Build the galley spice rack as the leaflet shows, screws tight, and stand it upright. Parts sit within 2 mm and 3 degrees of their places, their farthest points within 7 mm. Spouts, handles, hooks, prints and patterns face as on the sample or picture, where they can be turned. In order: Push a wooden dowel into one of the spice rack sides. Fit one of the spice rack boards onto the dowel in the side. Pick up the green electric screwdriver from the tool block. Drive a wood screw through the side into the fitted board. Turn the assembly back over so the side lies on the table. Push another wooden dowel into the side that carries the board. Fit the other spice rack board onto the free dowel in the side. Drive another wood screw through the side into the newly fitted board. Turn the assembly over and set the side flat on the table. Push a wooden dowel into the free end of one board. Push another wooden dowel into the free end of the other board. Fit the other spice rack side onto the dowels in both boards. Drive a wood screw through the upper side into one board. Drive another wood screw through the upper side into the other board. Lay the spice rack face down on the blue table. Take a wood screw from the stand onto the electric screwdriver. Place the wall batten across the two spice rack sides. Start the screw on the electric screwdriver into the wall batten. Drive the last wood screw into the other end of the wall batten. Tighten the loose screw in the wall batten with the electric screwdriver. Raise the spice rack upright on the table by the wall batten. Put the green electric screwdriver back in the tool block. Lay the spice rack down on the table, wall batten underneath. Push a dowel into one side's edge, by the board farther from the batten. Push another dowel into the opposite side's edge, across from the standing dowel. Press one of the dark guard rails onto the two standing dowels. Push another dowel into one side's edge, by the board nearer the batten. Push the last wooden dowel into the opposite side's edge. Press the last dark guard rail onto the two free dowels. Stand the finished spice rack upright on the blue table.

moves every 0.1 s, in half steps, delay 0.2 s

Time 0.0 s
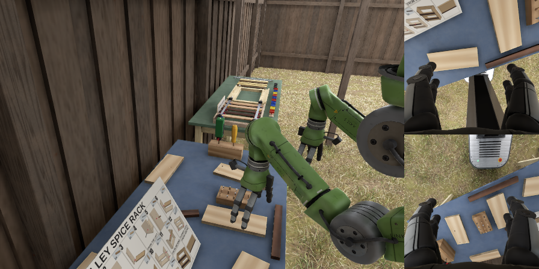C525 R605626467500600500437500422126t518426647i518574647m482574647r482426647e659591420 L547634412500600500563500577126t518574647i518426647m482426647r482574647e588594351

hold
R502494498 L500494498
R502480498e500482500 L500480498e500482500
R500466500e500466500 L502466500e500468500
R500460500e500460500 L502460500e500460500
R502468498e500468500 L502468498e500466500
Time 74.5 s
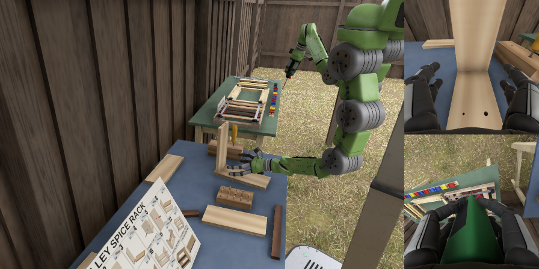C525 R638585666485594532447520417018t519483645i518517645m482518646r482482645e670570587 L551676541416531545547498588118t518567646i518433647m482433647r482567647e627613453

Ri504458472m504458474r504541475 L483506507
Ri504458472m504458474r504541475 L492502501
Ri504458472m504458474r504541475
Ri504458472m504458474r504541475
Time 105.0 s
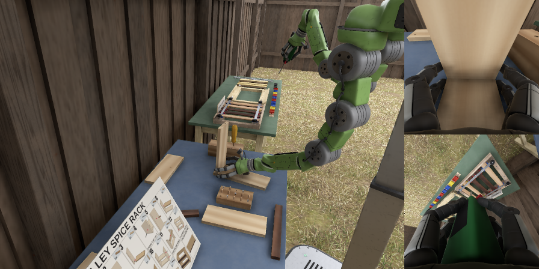C525 R631563667480588543413504451018t519484645i518518645m482518645r482482645e666563591 L535686550418538542545500589100t518558647i518441647m482441647r482558647e619615471

Lt500497500i500500499m500500499r500500499
L511494491t500486500i500507500m500507500r500493500
L529488484t500485500i500511500m500511500r500489500
L544480475t500490500i500512500m500512500r500488500
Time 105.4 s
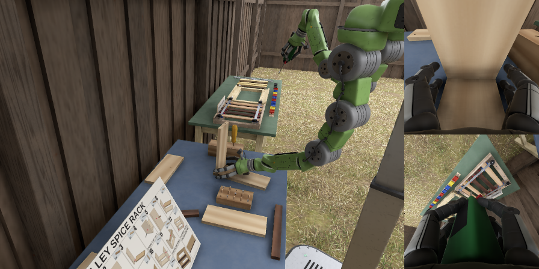C525 R631563667480588543413504451018t519484645i518518645m482518645r482482645e666563591 L535686550418538542545499589120t518568647i518432647m482432647r482567647e619615471

L554472470502496500500i500511500m500511500r500489500
L540472469499482490500t500499500i500511500m500511500r500489500
L514478471496466478500t500498500i500511499m500511499r500489498
L493486466496454468500t500495500i500511495m500511495r500489494
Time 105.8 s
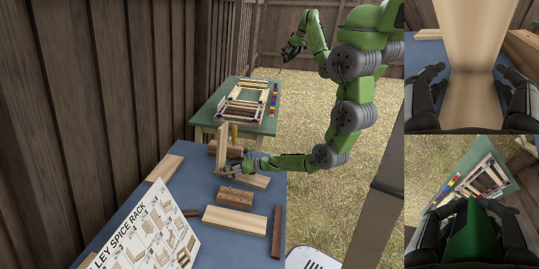C525 R631563667480588543413504451018t519484645i518518645m482518645r482482645e666563591 L544682545417538541544499590091t518553647i518445647m482445647r482554647e624614462

L483490455493448462500t500493500i500512490m500512490r500488489
L478494446493446458500t500491497i500513485m500513485r500487486
L477496440493448456500t500492494i500512488m500511488r500489489
L479496437495450456500t500492491i500511493m500511493r500490494
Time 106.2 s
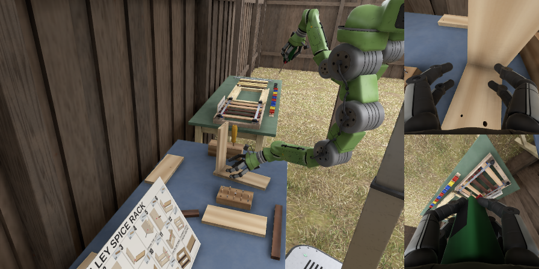C525 R631563667480588543413504451018t519484645i518518645m482518645r482482645e666563591 L544679537419556515515496599072t518548647i518460642m482460642r482539641e623611463

L483496437496450454500t500491488i500510498m500510498r500490498
L487494441498450452500t500489489i500511499m500511499r500489499
L492490444502452452500t500490493i500505500m500505500r500495500
L492486452510456451500t500492497i500505500m500505500r500495500
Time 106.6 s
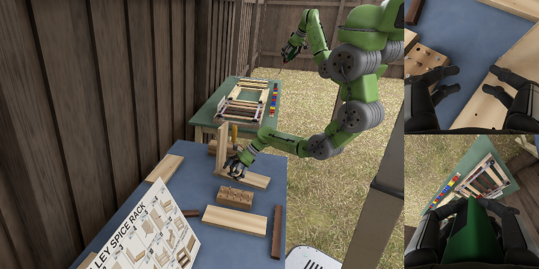C525 R631563667480588543413504451018t519484645i518518645m482518645r482482645e666563591 L541679526437577489483500599050t518538640i518472631m482472631r482528631e619608470

L495482458516458451500t500493499i500504500m500504500r500497500
L499480460525460454500t500494500
L505484460529462458500t500495500r500498500
L509486459531466465500t500495500
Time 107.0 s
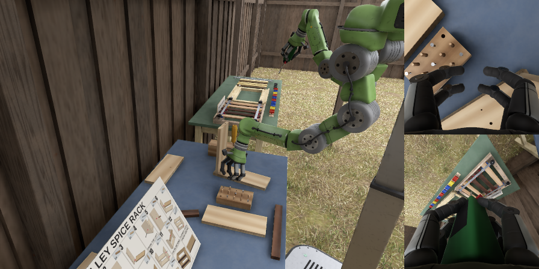C525 R631564667480588543413504451018t519484645i518518645m482518645r482482645e666563591 L541678514478595479451508587028t518525631i518481631m482481631r482519631e611604475

L511486463532470471500t500495500
L512488471531474480500t500498498i500504498m500504498r500496498
L510492479527478486500t501500500i500500501m500500501r500499500
L507502487517486491500t500499500i500499500m500499500r500501500
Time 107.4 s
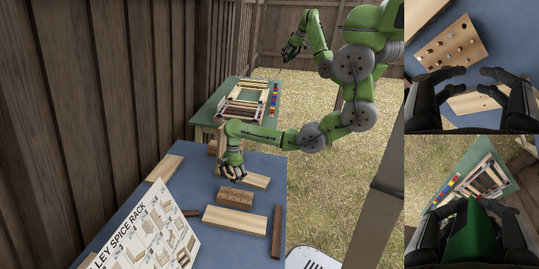C525 R631563667480588543413504451018t519484645i518518645m482518645r482482645e666563591 L543675507507600500433505574020t518519631i518483630m482483630r482517631e608602472

L504514494510494495500i500498501m500498501r500502501
L500514496
L500506498
hold
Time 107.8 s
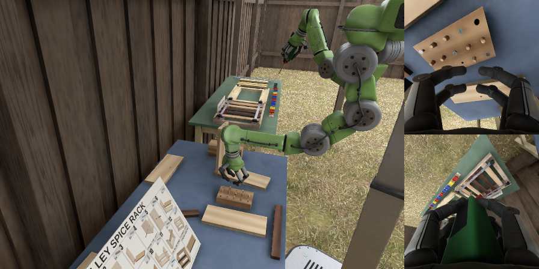C525 R631563667480588543413504451018t519484645i518518645m482518645r482482645e666563591 L545675505513598515425500567018t518517630i518483630m482483630r482517630e609603470

hold
L500512500
L498524502
L498528502
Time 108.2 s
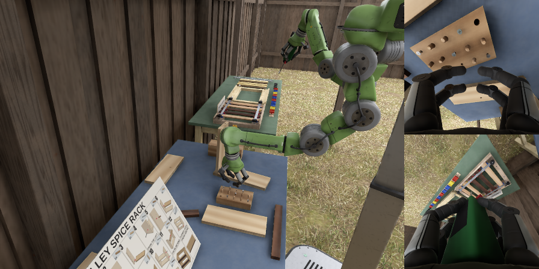C525 R631563667480588543413504451018t519484645i518518645m482518645r482482645e666563591 L545676505513598515425500567018t518517630i518483631m482483631r482517631e609603470

R500496496 L500524500
L500520500
L502514498500500500500
L502506498
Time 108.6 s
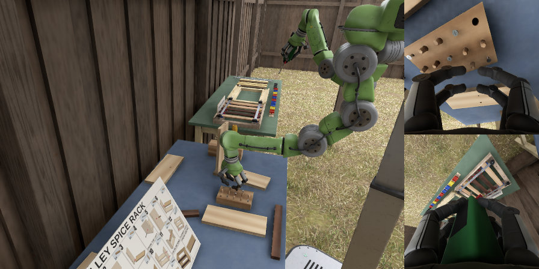C525 R631563667480588543413504451018t519484645i518518645m482518645r482482645e666563591 L544681506514598515425500567018t518517630i518483631m482483631r482517631e607604470

hold
hold
Rt498528484i501458473m501458473r501541475
Ri501458473m501458473r501541475 Lt500497500i500503500m500503500r500497500
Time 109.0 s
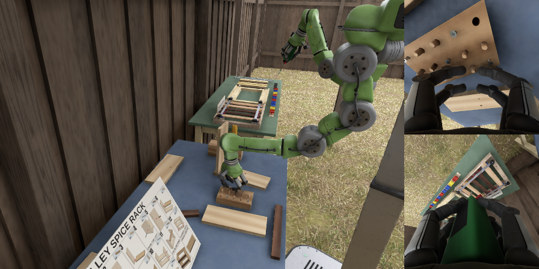C525 R631563667480588543413504451018t519484645i518518645m482518645r482482645e666563591 L544683506514598515425500567018t518517630i518483631m482483631r482517631e607605470

Ri501458473m501458473r501541475 L500500498t500495500i500505500m500505500r500495500
Ri501458473m501458473r501541475 Lt500495500
Ri501458473m501458473r501541475 L500498498502502500500t500496500i500505500m500505500r500495500
Ri501458473m501458473r501541475 Lt500497500i500505500m500505500r500495500
Ri501458473m501458473r501541475 L502498498500500500500t500497500i500505500m500505500r500495500
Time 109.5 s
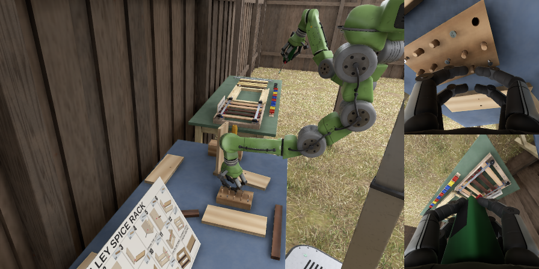C525 R631563667480588543413504451018t519484645i518518645m482518645r482482645e666563591 L544684506514598515425500567009t518512630i518487631m482487631r482513631e607605470

Ri501458473m501458473r501541475 L502500498t500501500i500501500m500505500r500495500
Ri501458473m501458473r501541475 Lm500505500r500495500
Ri501458473m501458473r501541475 Lt500499499i500503498m500502499r500498499
Ri501458473m501458473r501541475 Lt500496498i500506497m500504497r500496497
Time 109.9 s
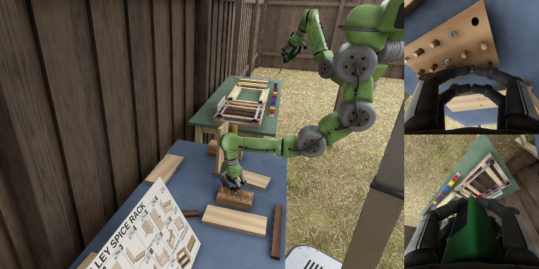C525 R631563667480588543413504451018t519484645i518518645m482518645r482482645e666563591 L544683506514598515426500567005t518511631i518490631m482493631r482507631e607605470

Ri501458473m501458473r501541475 Lt500495498i500507497m500504496r500496496
Ri501458473m501458473r501541475 Lt500495498i500507497m500505497r500495497
Ri501458473m501458473r501541475
Ri501458473m501458473r501541475
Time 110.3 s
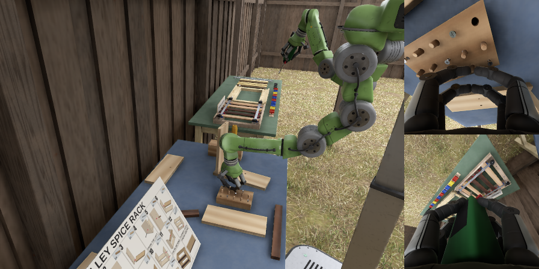C525 R631563667480588543413504451018t519484645i518518645m482518645r482482645e666563591 L544684506514598515426500567003t518510630i518491630m482494630r482506630e607605470

Ri501458473m501458473r501541475 L502498498
Ri501458473m501458473r501541475 L502494498
Ri501458473m501458473r501541475 L502490498
Ri501458473m501458473r501541475 L500488498
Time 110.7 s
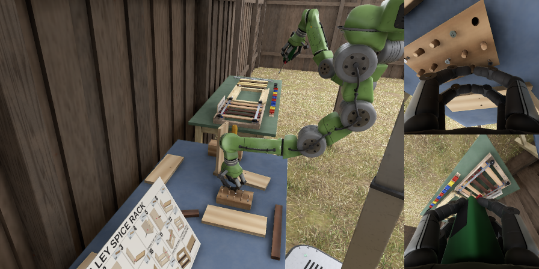C525 R631563667480588543413504451018t519484645i518518645m482518645r482482645e666563591 L544683506514598515426500567003t518510631i518491631m482494630r482506630e607605470

Ri501458473m501458473r501541475 L500486498
Ri501458473m501458473r501541475 L500482498
Ri501458473m501458473r501541475 L500482498
Ri501458473m501458473r501541475 L502482498
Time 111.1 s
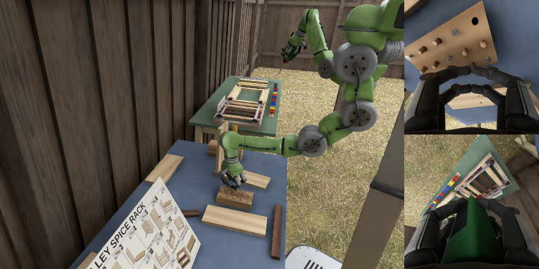C525 R631563667480588543413504451018t519484645i518518645m482518645r482482645e666563591 L544681506514598515426500567003t518510631i518491631m482494630r482506630e607604470

Ri501458473m501458473r501541475 L502484498
Ri501458473m501458473r501541475
Ri501458473m501458473r501541475
Ri501458473m501458473r501541475
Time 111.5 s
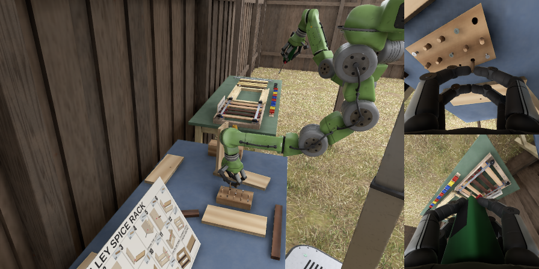C525 R631563667480588543413504451018t519484645i518518645m482518645r482482645e666563591 L544677506514598515426500567003t518510631i518491631m482494630r482506630e608604470

Ri501458473m501458473r501541475
Ri501458473m501458473r501541475 L500494498
Ri501458473m501458473r501541475 L500478498500502500500
Ri501458473m501458473r501541475 L502466502498510498500i500506497m500504498r500496498
Ri501458473m501458473r501541475 L507468515494526494500
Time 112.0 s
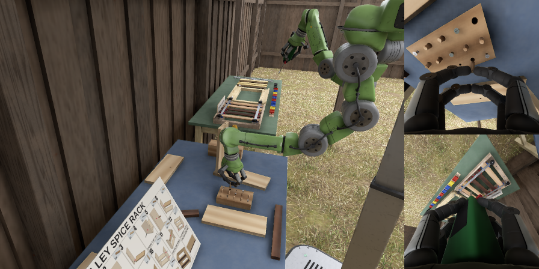C525 R631563667480588543413504451018t519484645i518518645m482518645r482482645e666563591 L544677506514598515426500567003t518510631i518491631m482494630r482506630e608603470

Ri501458473m501458473r501541475 L516478531492542495500
Ri501458473m501458473r501541475 L530488550494554496500
Ri501458473m501458473r501541475 L543496563500562498500
Ri501458473m501458473r501541475 L556504570504566500500
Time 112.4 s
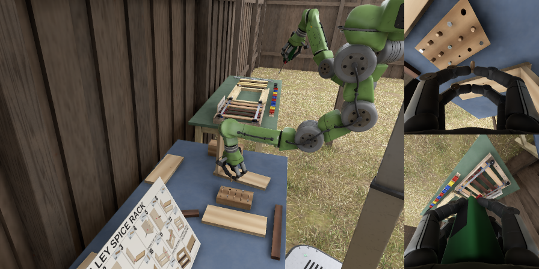C525 R631563667480588543413504451018t519484645i518518645m482518645r482482645e666563591 L547671510519598507443505582003t518510631i518491631m482494630r482506630e605601472

Ri501458473m501458473r501541475 L560506572506568500500
Ri501458473m501458473r501541475 L560510572506568500500
Ri501458473m501458473r501541475 L555510568506566500500
Ri501458473m501458473r501541475 L549512558506560498500
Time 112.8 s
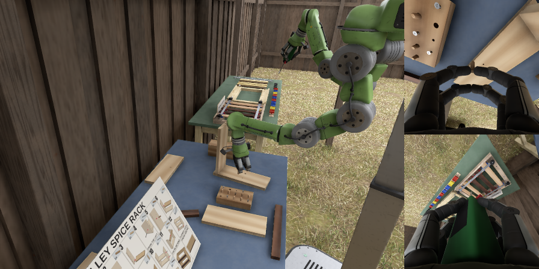C525 R631563667480588543413504451018t519484645i518518645m482518645r482482645e666563591 L558672525521598499488504599003t518510631i518491631m482494630r482506630e605600478

Ri501458473m501458473r501541475 L538510547506552498500
Ri501458473m501458473r501541475 L526512530504542498500
Ri501458473m501458473r501541475 L515516517502532500500
Ri501458473m501458473r501541475 L508520505502520500500
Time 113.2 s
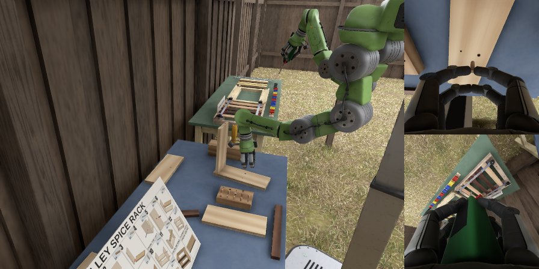C525 R631563667480588543413504451018t519484645i518518645m482518645r482482645e666563591 L567674536520598493526501597003t518510631i518491631m482494630r482506630e605599484

Ri501458473m501458473r501541475 L504520500502510500500
Ri501458473m501458473r501541475
Ri501458473m501458473r501541475 L500502498
Ri501458473m501458473r501541475
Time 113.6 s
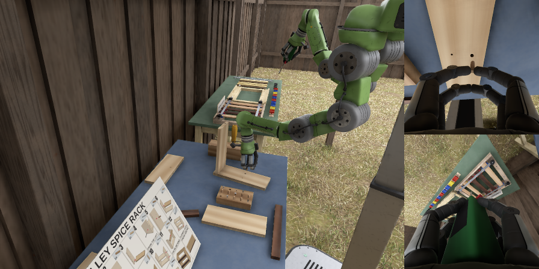C525 R631563667480588543413504451018t519484645i518518645m482518645r482482645e666563591 L569678539519598491542501591003t518510631i518491631m482494630r482506630e605599486

Ri501458473m501458473r501541475
Ri501458473m501458473r501541475 L500500496
Ri501458473m501458473r501541475 L498504498
Ri501458473m501458473r501541475 L498510498
L498512496
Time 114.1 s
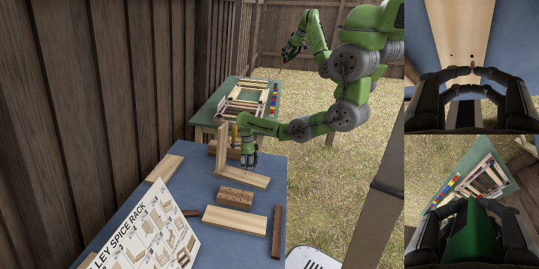C525 R631563667480588543413504451018t519484645i518518645m482518645r482482645e666563591 L569679539519598491542500591003t518510631i518491631m482494630r482506630e605600486

L498512496
L498510498
L500508496
hold
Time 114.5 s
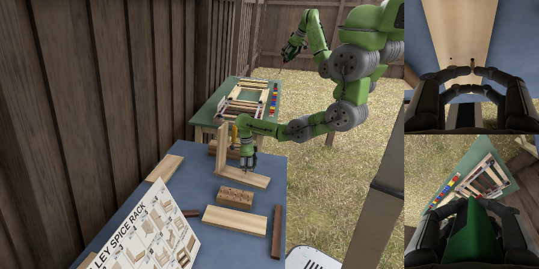C525 R631563667480588543413504451018t519484645i518518645m482518645r482482645e666563591 L568682539519598491542500591003t518510631i518491631m482494630r482506630e604600487

hold
L500500498
L500502498
L500504498
L500506498
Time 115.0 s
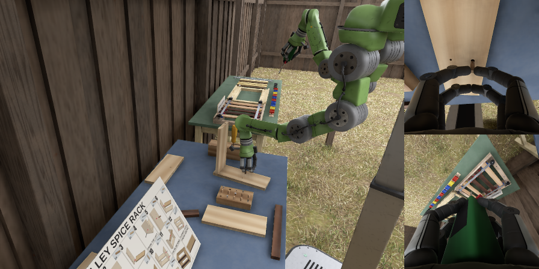C525 R631563667480588543413504451018t519484645i518518645m482518645r482482645e666563591 L568683539519598491542500591003t518510631i518491631m482494630r482506630e604600487

L500508498
L502506498
L502504496
hold
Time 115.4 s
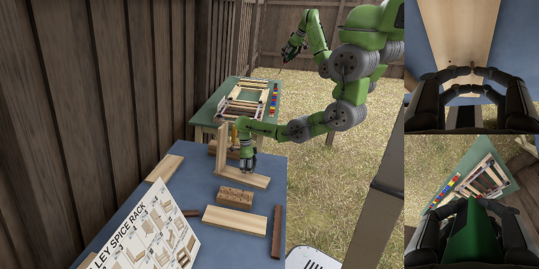C525 R631563667480588543413504451018t519484645i518518645m482518645r482482645e666563591 L568684539519598491542500591003t518510631i518491631m482494630r482506630e604601488

hold
L502504496
L502506496
L502506496
hold
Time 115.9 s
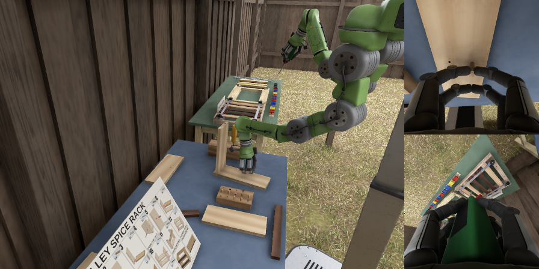C525 R631563667480588543413504451018t519484645i518518645m482518645r482482645e666563591 L568685539519598491542500591003t518510630i518491630m482494630r482506630e604601487

hold
Lt500498499i500503499m500502499r500498499
L502502496t500500501i500501500m500501500r500499500
Lt500501500i500499500m500499500r500501500
Lt500502500i500498500m500498500r500502500
L500500496t500502500i500498500m500497500r500503500
L500496498t500503500i500497500m500497500r500503500
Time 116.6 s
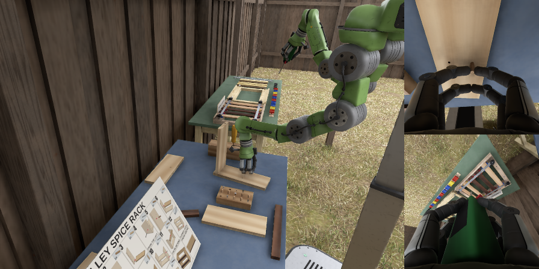C525 R631563667480588543413504451018t519484645i518518645m482518645r482482645e666563591 L568685539519598491542500591005t518511631i518490630m482493630r482507630e604601488

L500488498t500505500i500495500m500493500r500507500
L502480498t500504500i500496500
L500476498t500501500
L500478498
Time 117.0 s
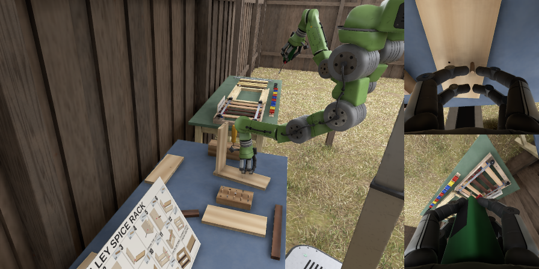C525 R631563667480588543413504451018t519484645i518518645m482518645r482482645e666563591 L568685539519598491542500591010t518514631i518488630m482490630r482510630e604601487

L500486498
L502494498500500498500
hold
hold
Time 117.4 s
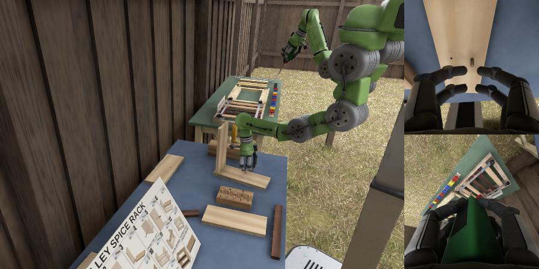C525 R631563667480588543413504451018t519484645i518518645m482518645r482482645e666563591 L568680539519598491542500591015t518516631i518485631m482485630r482515630e604600487

L500498496t500496500i500503500m500502500r500498500
Lt500494500i500505500m500504500r500496500
L500500496m500504500
L500502496t500496500i500505500m500504500r500496500
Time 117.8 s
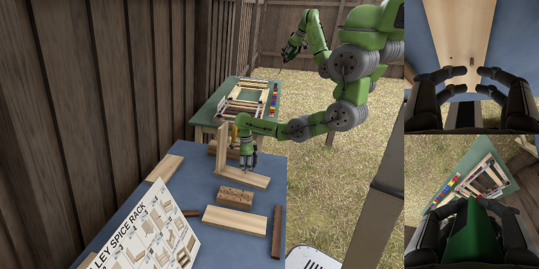C525 R631563667480588543413504451018t519484645i518518645m482518645r482482645e666563591 L568680539520598491542500591014t518515631i518485631m482485630r482515630e604600487

L500506498t500497500i500505500m500505500r500496500
L502508498t500497500i500505500r500496500
L502510498t500496500i500505500m500505500r500495500
L500512498t500496500m500504500r500495500
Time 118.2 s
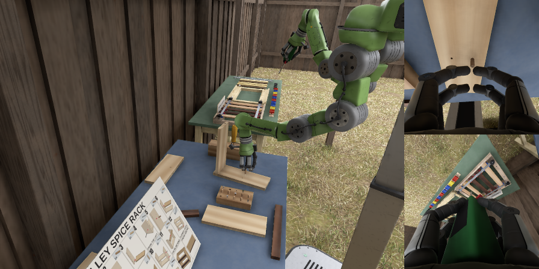C525 R631563667480588543413504451018t519484645i518518645m482518645r482482645e666563591 L568681539520598491542500591002t518509631i518491631m482490630r482510630e604600487

L500512498t500498498i500505497m500504498r500496498
L502516494t500489492i500518487m500517488r500483488
L502516494500500500500t500482485i500529475m500528475r500473475
Lt500478482i500532470m500531470r500469470
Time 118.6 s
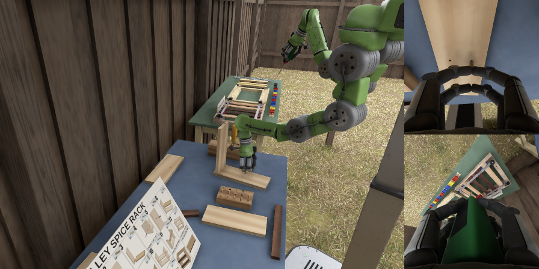C525 R631563667480588543413504451018t519484645i518518645m482518645r482482645e666563591 L568682540519598491542500591000t518506630i518494630m482493631r482506631e603600488

hold
hold
L504512494i500532472r500470472
L503516492
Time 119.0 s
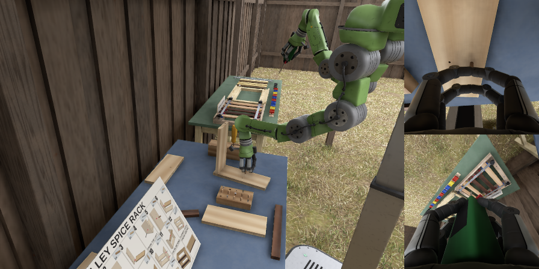C525 R631563667480588543413504451018t519484645i518518645m482518645r482482645e666563591 L568684540519598492542500591000t518504628i518495628m482495629r482505629e603601488

hold
hold
hold
L505514492
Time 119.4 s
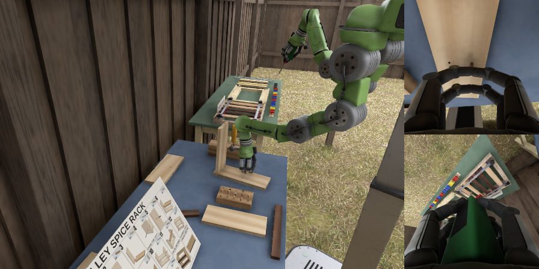C525 R632563667480588543413504451018t519484645i518518645m482518645r482482645e666563591 L568684540518598492542500591000t518505628i518495628m482495629r482505629e603601488

L505516492
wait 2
L504490494498500498500t501480484i500531473m500530472r500471473
L504464496500500500500t500492501i500520494m500519493r500482493
L510438505507504508500t500526518i500478518m500478518r500522518
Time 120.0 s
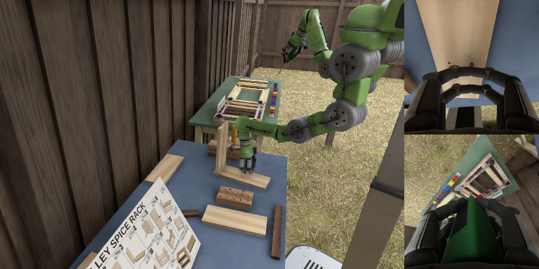C525 R632563667480588543413504451018t519484645i518518645m482518645r482482645e666563591 L568684540518598492542500591000t518504628i518495628m482495629r482505629e604601488

L525424512513510515500t500558517i500446518m500448518r500552518
L538412521517512519500t500556511i500442512m500440512r500559512
L542404531519514517500t501539501i500453502m500454502r500546502
L540408531519514515500i500478497
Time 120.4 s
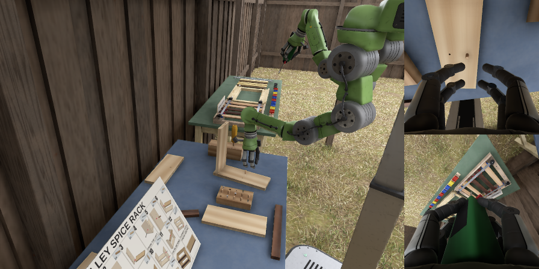C525 R631564667480588543413504451018t519484645i518518645m482518645r482482645e666563591 L570674541512599496545498589031t518527646i518480645m482480645r482521645e609600482

L534416527519512513500t500505499
L525428518519510511500
L519436511517510507500
L512450503514508503500
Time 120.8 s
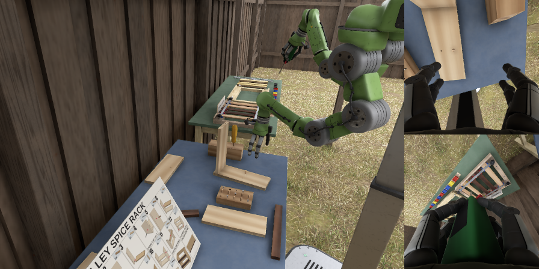C525 R632563667480588543413504451018t519484645i518518645m482518645r482482645e666563591 L578653549500599511554491583116t519566647i518434647m482434647r482566647e616598475

L508464499512504501500
L504480498
Re498500502 L502492498502502500500e500490498
L500500496
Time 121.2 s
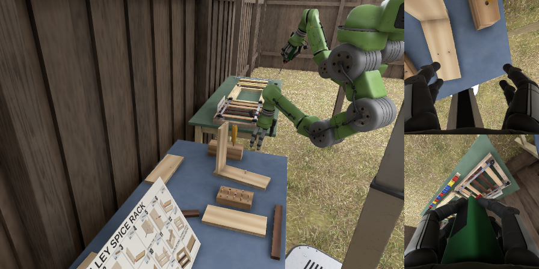C525 R631563667480588543413504451018t519484645i518518645m482518645r482482645e666563591 L581643550497598521558484580117t518566646i518434647m482434647r482566647e619596471

hold
B500501501
B499506510
B496515525
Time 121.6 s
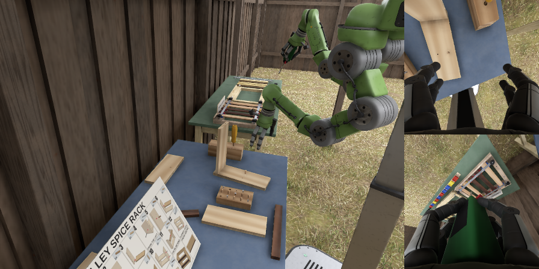C525 R631563667480588543413504451018t519484645i518518645m482518645r482482645e666563591 L581643550498598521559484579117t518566646i518434647m482434647r482566647e619595470

B492526543
B490534556
B489540565
B488541568
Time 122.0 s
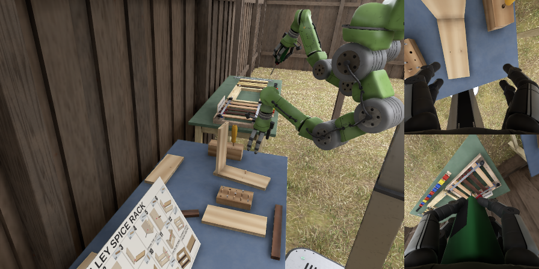C525 R613564658476588540418503443018t519484645i518518645m482518645r482482645e656563585 L573643536496598520552485584117t518566646i518434647m482434647r482567647e618595461

B488539565
B490533555
B493525541
B496514524
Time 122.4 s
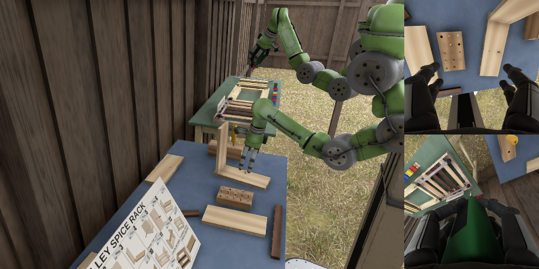C525 R573563624469588536430505429018t519484645i518518645m482518645r482482645e631563564 L557643498492598520534484592117t518566646i518434647m482434647r482567647e618595436

hold
hold
hold
hold
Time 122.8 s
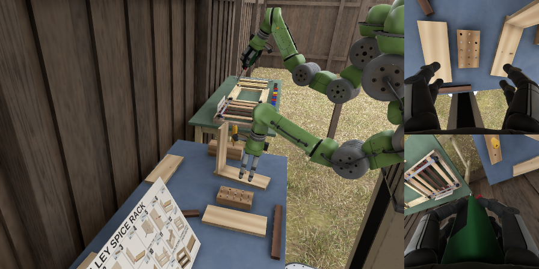C525 R564563614467588534434505425018t519484645i518518645m482518645r482482645e622563554 L555643487491598520529484594117t518566646i518434647m482434647r482567647e619595425

hold
hold
hold
hold
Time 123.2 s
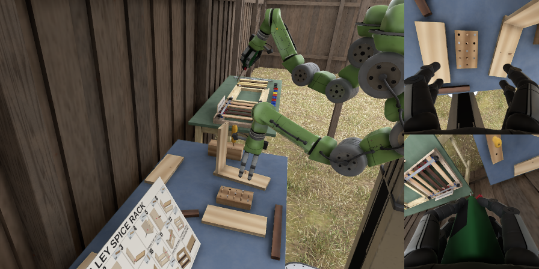C525 R564564616467588534434504425018t519484645i518518645m482518645r482482645e622563555 L555643489491598519529485594117t518566646i518434647m482434647r482567647e619595426

hold
hold
L484508501494500500500
L464518501488498501500
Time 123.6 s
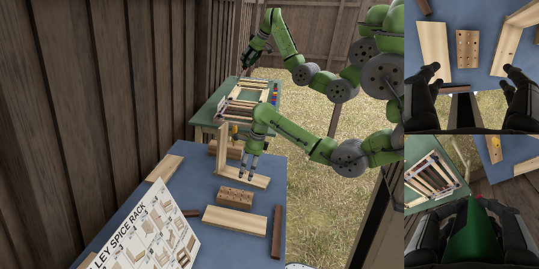C525 R564563615467588534434504425018t519484645i518518645m482518645r482482645e622563554 L555643487491598519529484594117t518566646i518434647m482434647r482567647e619595425

L441526492486498501500
L424532482486498499500
L410536471490498497500
L397540464492498495500
